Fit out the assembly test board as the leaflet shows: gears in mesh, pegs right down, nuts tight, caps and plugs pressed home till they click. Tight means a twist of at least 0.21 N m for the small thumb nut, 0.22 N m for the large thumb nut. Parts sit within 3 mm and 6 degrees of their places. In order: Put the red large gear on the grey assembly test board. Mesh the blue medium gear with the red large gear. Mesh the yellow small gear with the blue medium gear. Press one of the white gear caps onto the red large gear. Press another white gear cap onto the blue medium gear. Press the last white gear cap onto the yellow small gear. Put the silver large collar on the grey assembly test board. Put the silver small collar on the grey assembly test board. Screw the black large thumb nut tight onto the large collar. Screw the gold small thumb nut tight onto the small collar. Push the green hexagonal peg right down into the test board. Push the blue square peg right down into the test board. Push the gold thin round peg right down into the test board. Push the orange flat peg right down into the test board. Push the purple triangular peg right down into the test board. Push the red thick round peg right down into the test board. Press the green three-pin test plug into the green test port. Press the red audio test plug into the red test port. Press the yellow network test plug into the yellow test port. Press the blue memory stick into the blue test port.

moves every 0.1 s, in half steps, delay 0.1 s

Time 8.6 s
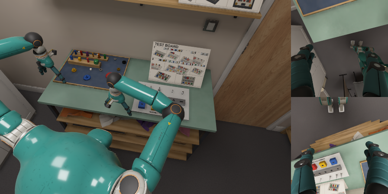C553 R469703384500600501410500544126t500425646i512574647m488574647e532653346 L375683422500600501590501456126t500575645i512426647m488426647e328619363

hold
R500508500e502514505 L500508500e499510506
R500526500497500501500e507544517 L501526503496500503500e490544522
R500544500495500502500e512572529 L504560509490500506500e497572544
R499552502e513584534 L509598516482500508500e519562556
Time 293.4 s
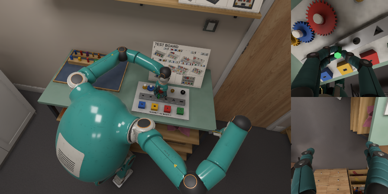C553 R595703331500600500517500599126t500425646i512574647m488574647e544659279 L533741437497600503576504435006t500511645i512488646m488488646e468679470

hold
L499500502
hold
L500498500
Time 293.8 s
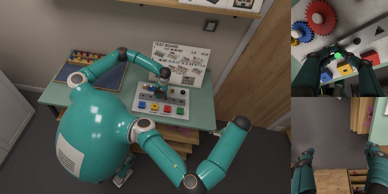C553 R595703331500600500517500599126t500425646i512574647m488574647e544659279 L533741437497600503576504435006t500511645i512488646m488488646e468680470

hold
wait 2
Lt500495498i500505498m500504498
Lt500501500i500501500m500501500
Lt500501500i500498500m500498500
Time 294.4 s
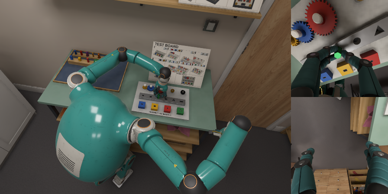C553 R595703331500600500517500599126t500425646i512574647m488574647e544659279 L533741437497600503576504435006t500512645i512488646m488488646e468680470

Lt500502500i500497500m500497500
Lt500503500i500496500m500496500
Lt500507500i500493500m500493500
Lt500507500i500493500m500492500
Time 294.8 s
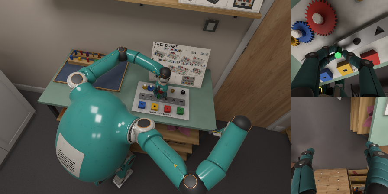C553 R595703331500600500517500599126t500425646i512574647m488574647e544659279 L533741437497600503576504435012t500515645i512485646m488485646e468680470

Li500496500m500496500
hold
hold
L500490500
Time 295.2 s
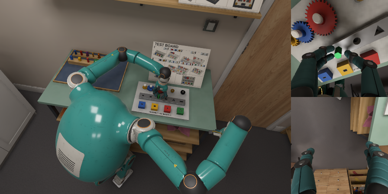C553 R595703331500600500517500599126t500425646i512574647m488574647e544659279 L533741437497600503576504435025t500521645i512479646m488479646e468680470

L500470500
L488452514
L466446536
L444452561500502500500
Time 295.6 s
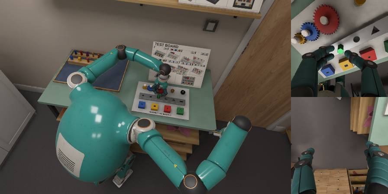C553 R595703330500600500517500599126t500425646i512574647m488574647e544659279 L530732441497600503576504436025t500521645i512479646m488479646e464675473

L425468580
L412484586498502499500
L407492586498504499500
L407498584499504502500e392498548
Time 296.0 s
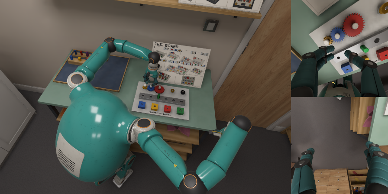C553 R595703331500600500517500599126t500425646i512574647m488574647e544659279 L511727459499600502575502434025t500521645i512479646m488479646e443673486

L406500581499504502500e391494536
L402500579
L401498578500504500500
L400500575
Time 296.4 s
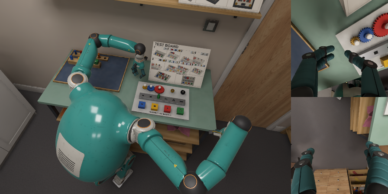C553 R595703331500600500517500599126t500425646i512574647m488574647e544659279 L492727475499600502573502432025t500521645i512479646m488479646e424672492

L399500573499504502500
L398500570499504502500
L395500571500504500500e390492481
L395500568e394486472
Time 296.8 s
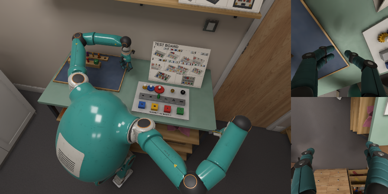C553 R595703331500600500517500599126t500425646i512574647m488574647e544659279 L469727491499600501571502430025t500521645i512479646m488479646e398673492

L394500565500502500500
L394500565500504500500
L392500564
L390500563499504502500
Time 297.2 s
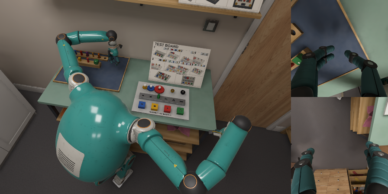C553 R595703331500600500517500599126t500425646i512574647m488574647e544659279 L445727505499600501569501428025t500521645i512479646m488479646e376671485

L391500561
L390500561500504500500
L391498559
L391498559500504500500
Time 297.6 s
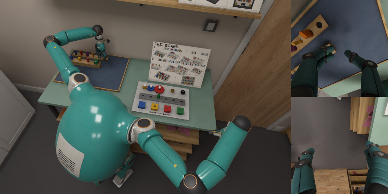C553 R595703331500600500517500599126t500425646i512574647m488574647e544659279 L420727518499600500567501426025t500521645i512479646m488479646e362669475

L388500560
L391502559502504501500
L388500560502504501500
L389500558500504500500
